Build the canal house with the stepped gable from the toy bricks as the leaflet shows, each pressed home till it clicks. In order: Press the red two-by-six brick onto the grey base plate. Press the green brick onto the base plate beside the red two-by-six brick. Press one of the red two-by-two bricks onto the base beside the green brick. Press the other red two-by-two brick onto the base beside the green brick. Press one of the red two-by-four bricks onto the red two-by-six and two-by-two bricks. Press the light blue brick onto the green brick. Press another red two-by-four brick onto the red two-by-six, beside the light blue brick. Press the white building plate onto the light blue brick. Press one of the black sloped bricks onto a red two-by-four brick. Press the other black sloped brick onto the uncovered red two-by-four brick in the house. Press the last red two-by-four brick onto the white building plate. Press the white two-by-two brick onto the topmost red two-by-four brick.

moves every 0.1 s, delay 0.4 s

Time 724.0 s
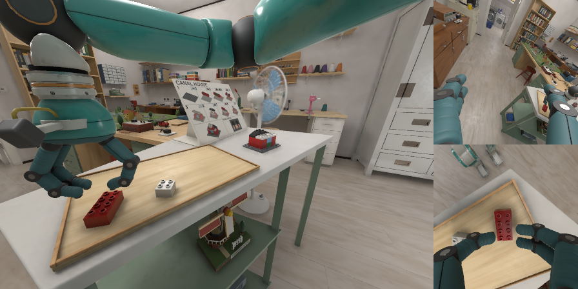C519 R450535300501600500402501478030t500476629i512523630m488523631e515473337 L415453162433537564553464576126t500575645i512426647m488426647e424499110 E455519

R502513501
R501510500
R500507500
R500505500
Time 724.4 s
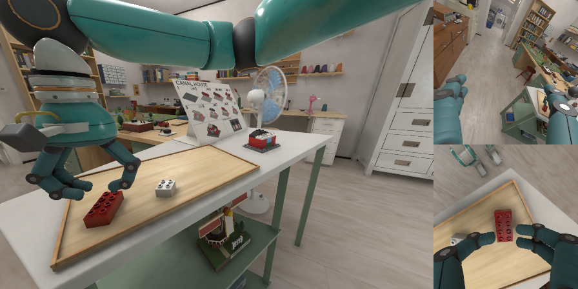C519 R451538300500600500403500478030t500476629i512523630m488523631e515475337 L415453162433537564553463576126t500575645i512426647m488426647e424499111 E455519

hold
hold
Rt500503500i500496500m500496500
Rt500511500i500488500m500488500
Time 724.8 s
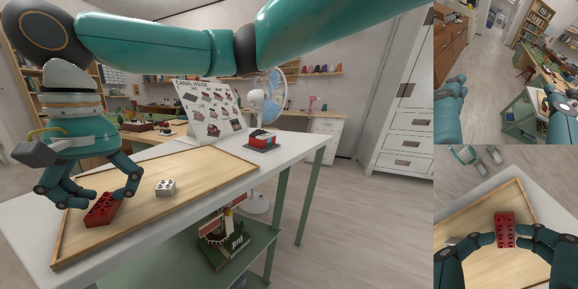C519 R451541300500600500403500477030t500476629i512523630m488523631e516477337 L415453162433537564553463576126t500575645i512426647m488426647e424499111 E455519

Rt500511500
Rt500501499i500499499m500498499
Rt500504496i500497497m500497496
Rt500508493i500494495m500494494
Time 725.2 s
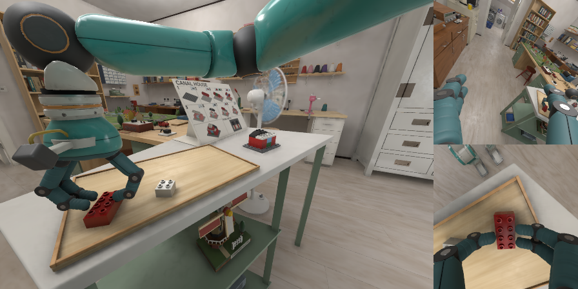C519 R451541300500600500403500477022t500480629i512519630m488519631e516477337 L415453162433537564553463576126t500575645i512426647m488426647e424499111 E455519

Rm500493496
Rt500510495i500492497m500491497
hold
hold
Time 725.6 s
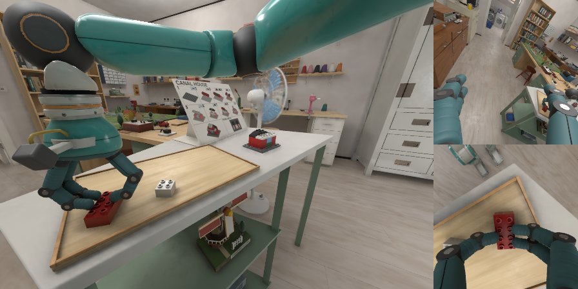C519 R451541300500600500403500477019t500481629i512517630m488517630e516477337 L415453162433537564553463576126t500575645i512426647m488426647e424499111 E455519

hold
R501485500500500501500
R504471503500501502500
R516467514502504505500e525477511
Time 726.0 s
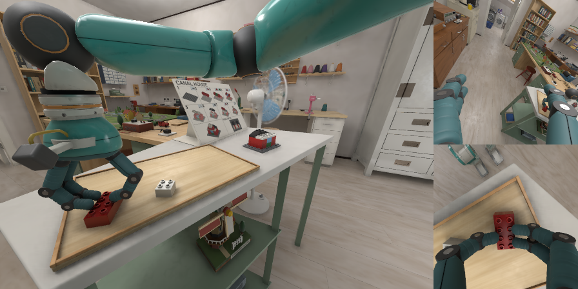C519 R451541300500600500403500477018t500481629i512517631m488517631e516477337 L415453162433537564553463576126t500575645i512426647m488426647e424499111 E455519

R529472524504507509500
R537478531507509512500
R540485533508511513500
R541489535509513512500
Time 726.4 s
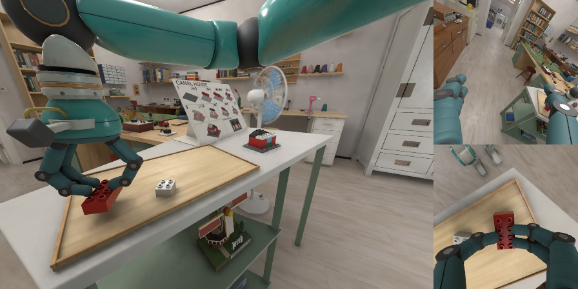C519 R454532303497600501402497480018t500481629i512517631m488517631e521471339 L415453162433537564553463576126t500575645i512426647m488426647e425499111 E455519

R542491535509514510500
R542492536508515508500
R542493537506515505500
R542495537504516503500
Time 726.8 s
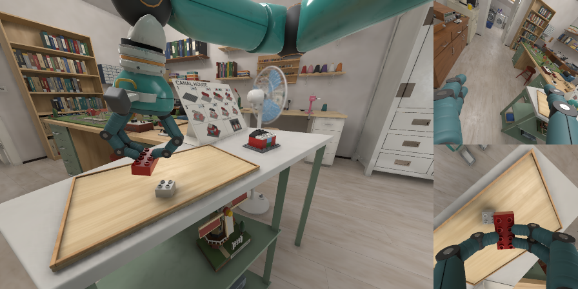C519 R470524317479597515402480494018t500481629i512517631m488517631e548464343 L415453162433537564553463576126t500575645i512426647m488426647e424499111 E455519

R542496538503517502500
R542497537503518502500
R542497538504518502500
R542498537506517503500
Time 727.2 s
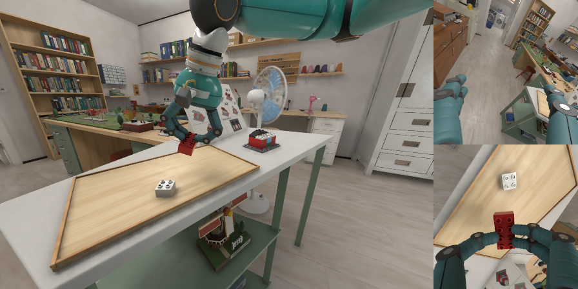C519 R488521333476593529405471514018t500481629i512517631m488517631e573456338 L415453162433537564553463576126t500575645i512426647m488426647e424499111 E455519

R541499536507517503500
R541499537503517502500
R541499538497516500500
R539500537490514497500
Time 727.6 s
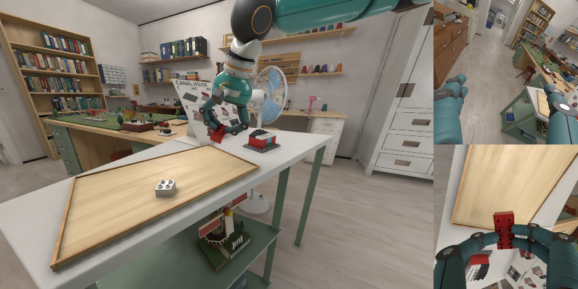C519 R506520349481590540413466536018t500481629i512517631m488517631e589446328 L415453162433537564553463576126t500575645i512426647m488426647e424499111 E455519

R537500535483513496500
R536500535479512496500
R535501534478510497500
R534503533480509498500
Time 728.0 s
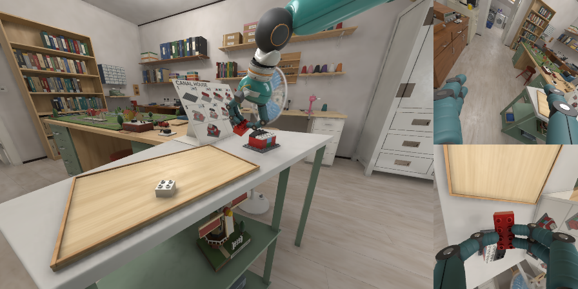C519 R524520365492591540424468557018t500481629i512517631m488517631e596440321 L415453162433537564553463576126t500575645i512426647m488426647e424499111 E455519

R533504532483508499500
R528509526489506499500
R520513519495504499500
R511509510
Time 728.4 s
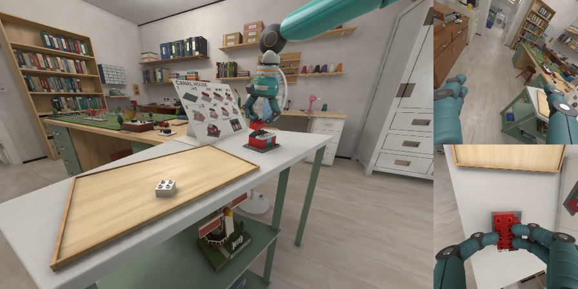C519 R540521379500599511434492575018t500481629i512517631m488517631e593443324 L415453162433537564553463576126t500575645i512426647m488426647e424499111 E455519

hold
hold
hold
R499505500500500500500
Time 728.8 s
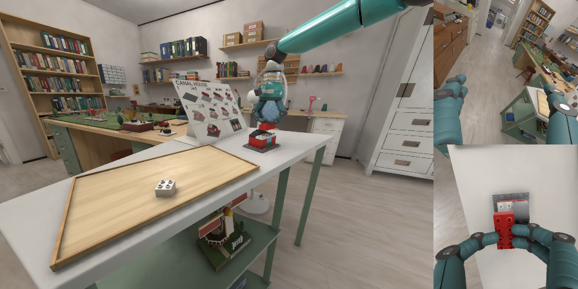C519 R548525387501600499439501579018t500481629i512517631m488517631e590448328 L415453162433537564553463576126t500575645i512426647m488426647e424499110 E455519

R499509501499500501500
R499511501
R499510502
R499508501
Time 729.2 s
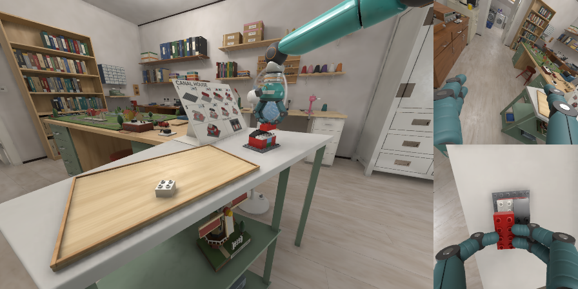C519 R549525387501600500439501579018t500481629i512517631m488517631e590448328 L415453162433537564553463576126t500575645i512426647m488426647e424499111 E455519

R499505500
R498503499
R497502498
R499503500
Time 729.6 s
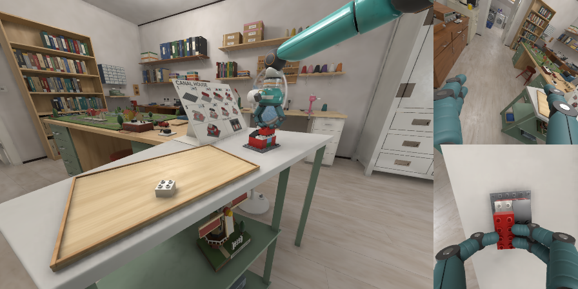C519 R548530388500600499439501579018t500481629i512517631m488517631e589450329 L415453162433537564553463576126t500575645i512426647m488426647e424499111 E455519

R502505502
R502513501
R501520498
R501520497
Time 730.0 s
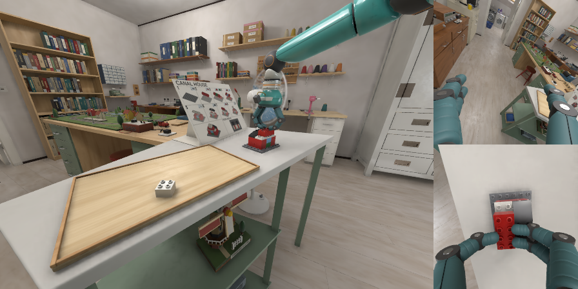C519 R548530388500600499439501579018t500481629i512517631m488517631e589450330 L415454162433537564553463576126t500575645i512426647m488426647e424499111 E455519

hold
hold
hold
R501509499
